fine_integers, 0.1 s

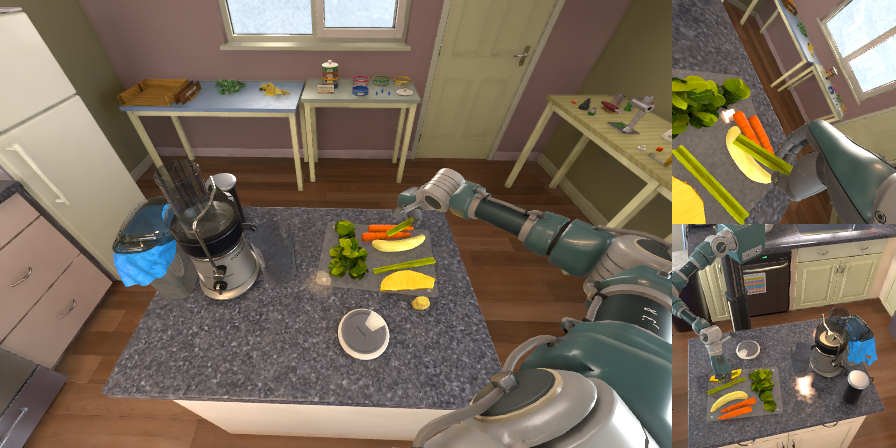R 523 -506 169, -2 -24 -97, 100 -8 -1, 15, tips 15 29 124, 24 59 125, 6 59 124, -10 43 56, -22 42 51. Base. Head -28 45. Camera 124 -46 724, 62 -33 -71, -47 -88 0
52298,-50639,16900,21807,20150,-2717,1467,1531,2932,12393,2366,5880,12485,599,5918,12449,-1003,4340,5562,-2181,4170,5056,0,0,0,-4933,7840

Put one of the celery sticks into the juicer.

54128,-46343,20052,20250,20587,-3414,0,1699,4480,11946,2226,5098,12211,551,5271,12180,-1015,4367,5541,-2141,4171,5054,-5,14,-2,-4937,7840
